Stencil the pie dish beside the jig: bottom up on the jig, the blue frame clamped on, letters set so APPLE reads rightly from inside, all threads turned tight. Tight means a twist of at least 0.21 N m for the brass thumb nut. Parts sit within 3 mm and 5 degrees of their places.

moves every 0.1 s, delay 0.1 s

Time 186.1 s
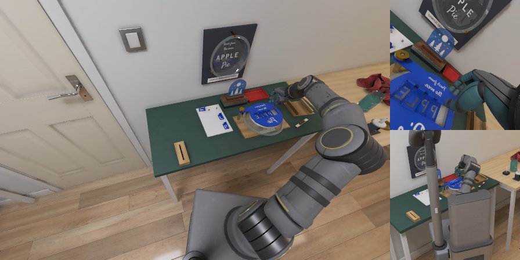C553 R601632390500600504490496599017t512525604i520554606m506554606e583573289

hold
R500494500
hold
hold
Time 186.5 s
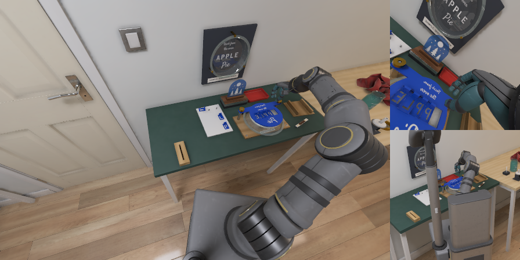C553 R601625390500600504490496599017t512525604i520554606m506554606e582572289

hold
R498505493500498500500
R495511486499496500500
R490519475499493500500
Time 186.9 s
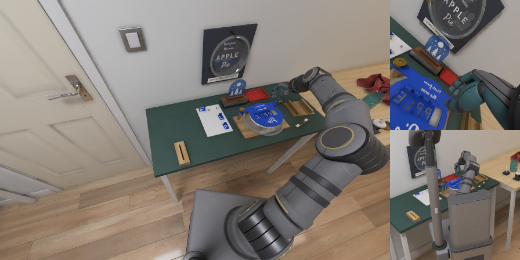C553 R601626390500600504489496599017t512525604i520554606m506554606e582572289

R487525467498492500500
R484529461498490500500
R484530460497490500500
R486526465498491500500
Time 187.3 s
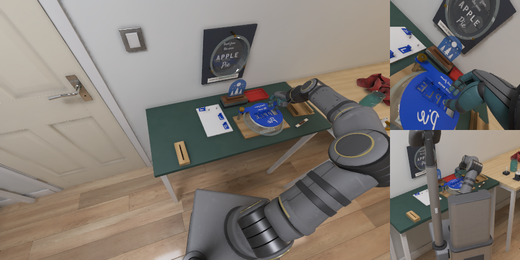C553 R597633380500600502480498598017t512525604i520554606m506554606e583568282

R489520472498493500500
R493513483
R496506491
hold
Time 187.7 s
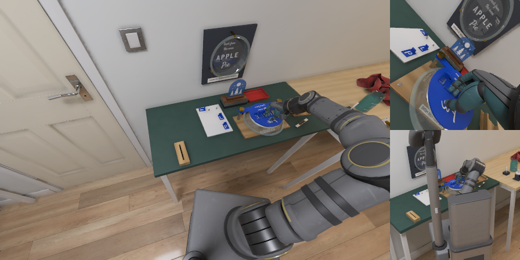C553 R593640371500600501473500596017t512525604i520554606m506554606e584566276

hold
hold
hold
R499506500
R498511500
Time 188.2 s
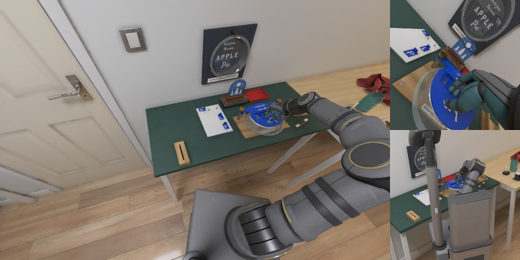C553 R593640371500600500473500596017t512525604i520554606m506554606e584566275

R498514500
R499513502
R499509503
R498505504500499500500
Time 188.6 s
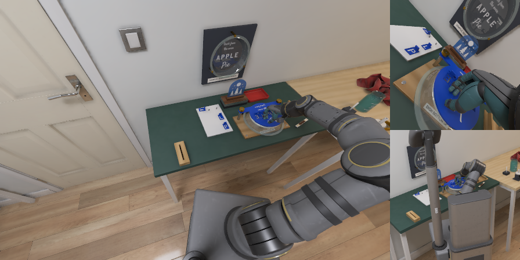C553 R593644371500600500473500596017t512525604i520554606m506554606e585567276

R498502504
R499501505
R499500505
hold
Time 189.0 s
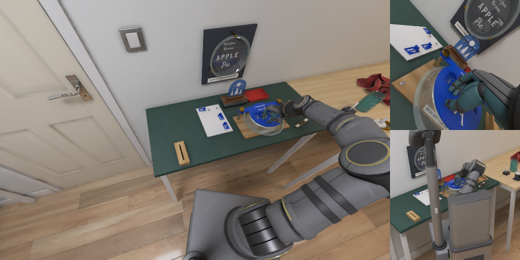C553 R592645372500600500472500596017t512525604i520554606m506554606e586568277

R499500504
R499500504
R499500504
R499500503
